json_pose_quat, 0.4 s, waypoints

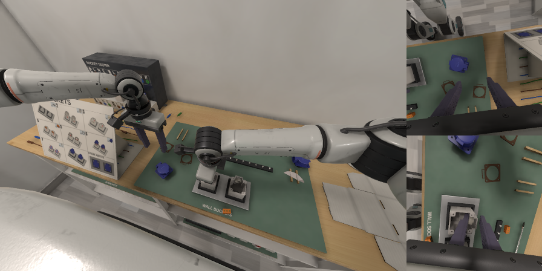R 399 72 59, 25 0 -97, 97 -1 25, 29. L 405 310 115, 0 0 -100, -1 100 0, 68. Base. Camera 145 25 544, 64 21 -74, 31 -95 0
{"right": {"position": [0.399, 0.072, 0.059], "rotation": [0.091, 0.704, 0.699, 0.088], "gripper": 0.029}, "left": {"position": [0.405, 0.310, 0.115], "rotation": [0.001, 0.003, -1.000, 0.000], "gripper": 0.068}, "base": [0.000, 0.000, 0.000]}

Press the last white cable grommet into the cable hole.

{"right": {"position": [0.400, 0.072, 0.055], "rotation": [0.015, 0.709, 0.705, 0.014]}, "left": {"position": [0.406, 0.310, 0.115]}}
